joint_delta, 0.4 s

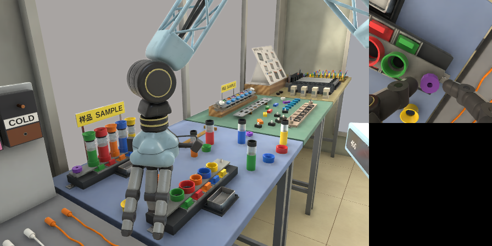R joints 12 35 34 115 -31 39 -52, 630 155 70, 0 0 -100, -7 100 0, 36, tips 0 -31 176, 30 121 160, 0 28 178, -30 125 157. Torso joints 504. Base. Camera 428 648 426, 25 -92 -31, -97 -25 -4

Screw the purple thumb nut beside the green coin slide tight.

R579546609498393543118499t500500500i500503497m500500500r500500500 B500500500
